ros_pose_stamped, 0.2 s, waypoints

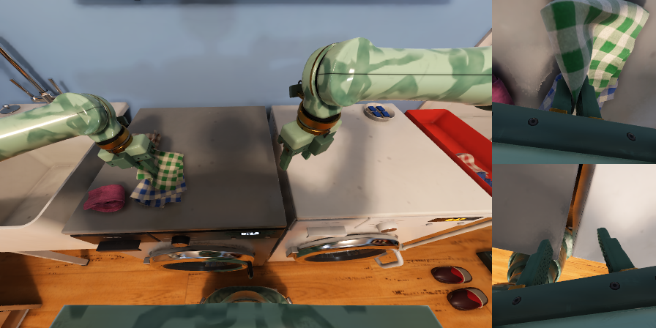R 431 -122 986, 10 3 -99, 48 -88 2, 59. L 460 286 894, 2 -18 -98, 13 -98 18, 7. Base. Head 0 52. Camera 171 0 1297, 62 0 -78, 0 -100 0
right_pose: {position: {x: 0.4312, y: -0.1216, z: 0.9857}, orientation: {x: -0.968, y: -0.247, z: -0.051, w: 0.000}}
right_gripper: {position: 0.0588}
left_pose: {position: {x: 0.4601, y: 0.2857, z: 0.8936}, orientation: {x: 0.994, y: 0.065, z: 0.004, w: 0.089}}
left_gripper: {position: 0.0075}
base: {forward: 0.0000, left: 0.0000, turn_left: 0.000}
head: {pan: 0.001, tilt: 0.902}

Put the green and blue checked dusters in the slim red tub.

right_pose: {position: {x: 0.4313, y: -0.1217, z: 0.9855}, orientation: {x: -0.968, y: -0.247, z: -0.050, w: 0.001}}
left_pose: {position: {x: 0.4612, y: 0.2730, z: 0.9284}, orientation: {x: 0.990, y: 0.065, z: 0.002, w: 0.125}}
left_gripper: {position: 0.0050}
base: {forward: 0.0000, left: 0.0005, turn_left: 0.000}
head: {pan: 0.004, tilt: 0.902}
